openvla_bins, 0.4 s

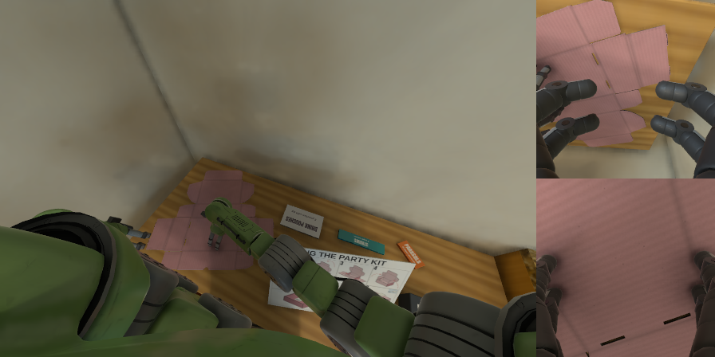R -216 246 839, -17 53 83, 36 -75 55, 126, tips 18 -74 147, 18 74 147, -18 78 145, -18 -77 145. L -469 207 640, 8 37 92, -95 -25 18, 50, tips 18 33 132, 18 -33 132, -18 -33 132, -18 33 132. Base. Camera 838, 0 -59 -80

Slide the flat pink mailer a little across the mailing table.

111 132 124 133 128 148 255 128 128 128 128 128 128 128 126 129 128 130 129 128 128 128 128 128 128 102 128 128 128 128 128 128 128 128 128 128 128 128 128 128 128
